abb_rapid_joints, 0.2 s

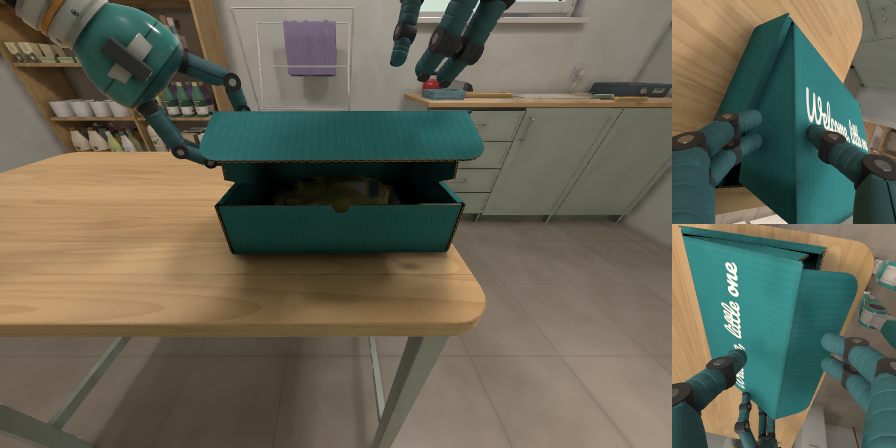R joints 102 59 -70 105 -78 79 58, 467 -80 229, 10 24 -97, -97 -19 -15, 66, tips 0 -42 145, 12 41 146, -12 42 146. L joints 74 74 -64 114 -97 43 -2, 519 141 139, 40 -52 -75, 35 -67 65, 39, tips 0 28 146, 12 -28 147, -12 -27 147. Torso joints 469. Base. Head 0 34. Camera 196 0 217, 82 0 -57, 0 -100 0
T_ROB_R: MoveAbsJ [102.1,59.0,-70.2,105.1,-78.1,79.0,57.5], vmax, fine, tool0;
T_ROB_R: g_MoveTo 66.0;
T_ROB_R: Set_thumb [0.0,-42.0,145.1];
T_ROB_R: Set_index [11.5,40.6,146.3];
T_ROB_R: Set_middle [-11.5,41.7,146.2];
T_ROB_L: MoveAbsJ [73.5,73.7,-63.8,113.8,-97.1,43.0,-2.0], vmax, fine, tool0;
T_ROB_L: g_MoveTo 38.9;
T_ROB_L: Set_thumb [0.0,28.5,145.5];
T_ROB_L: Set_index [11.5,-27.6,146.7];
T_ROB_L: Set_middle [-11.5,-27.5,146.5];
Set_torso [469.3];
Set_base [0.0,0.0,0.0];
Set_head [-0.1,34.5];

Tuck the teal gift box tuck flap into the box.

T_ROB_R: MoveAbsJ [105.4,51.0,-72.8,100.2,-77.8,82.8,66.9], vmax, fine, tool0;
T_ROB_R: g_MoveTo 66.9;
T_ROB_R: Set_thumb [0.0,-42.2,145.1];
T_ROB_R: Set_index [11.5,40.7,146.3];
T_ROB_R: Set_middle [-11.5,42.0,146.3];
T_ROB_L: MoveAbsJ [73.5,73.8,-63.8,113.8,-97.1,42.9,-2.1], vmax, fine, tool0;
T_ROB_L: g_MoveTo 37.0;
T_ROB_L: Set_thumb [0.0,26.8,144.8];
T_ROB_L: Set_index [11.5,-27.9,146.8];
T_ROB_L: Set_middle [-11.5,-27.2,146.5];
